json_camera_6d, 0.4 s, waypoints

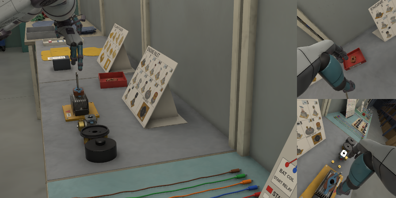R -318 -155 1741, 4 95 31, 40 27 -88, 73, tips 21 -5 153, 21 121 154, 9 54 93. L -437 -351 2129, 2 95 31, -96 10 -24, 80, tips 21 -8 153, 34 -108 155, 9 -108 154. Base. Camera 628, -3 -95 -31
{"right": {"position": [-0.318, -0.155, 1.741], "rotation": [0.917, -0.153, 0.369, 0.398, 0.267, -0.878], "gripper": 0.073, "thumb": [0.021, -0.005, 0.153], "index": [0.021, 0.121, 0.154], "middle": [0.009, 0.054, 0.093]}, "left": {"position": [-0.437, -0.351, 2.129], "rotation": [0.262, 0.298, -0.918, -0.965, 0.105, -0.241], "gripper": 0.080, "thumb": [0.021, -0.008, 0.153], "index": [0.034, -0.108, 0.155], "middle": [0.009, -0.108, 0.154]}, "base": [0.000, 0.000, 0.000]}

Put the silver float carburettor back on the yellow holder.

{"right": {"position": [-0.290, -0.116, 1.659], "rotation": [0.562, -0.279, 0.779, 0.826, 0.148, -0.544], "gripper": 0.073, "thumb": [0.021, -0.006, 0.153], "index": [0.021, 0.121, 0.154], "middle": [0.009, 0.055, 0.092]}, "left": {"position": [-0.436, -0.351, 2.127], "rotation": [0.262, 0.300, -0.917, -0.965, 0.105, -0.241], "gripper": 0.080, "thumb": [0.021, -0.008, 0.153], "index": [0.034, -0.108, 0.154], "middle": [0.009, -0.108, 0.154]}, "base": [0.000, 0.000, 0.000]}
